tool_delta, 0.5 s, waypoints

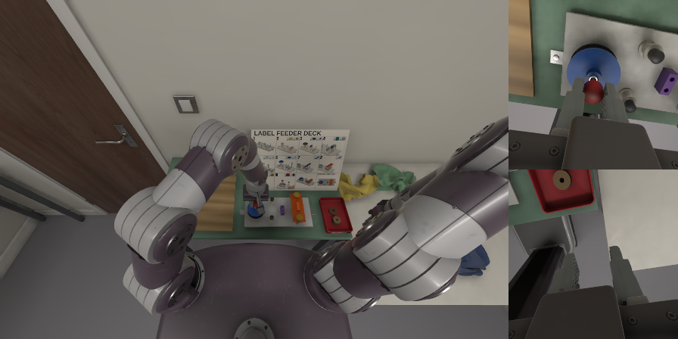R 403 640 211, 0 100 1, 100 0 1, 39. L 5 737 341, 0 100 0, 100 0 0, 23. Base. Head 0 55. Camera 1684, 0 82 57, 100 0 0

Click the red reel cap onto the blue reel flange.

R500500500500500499500 L500500511500500500477 E500500
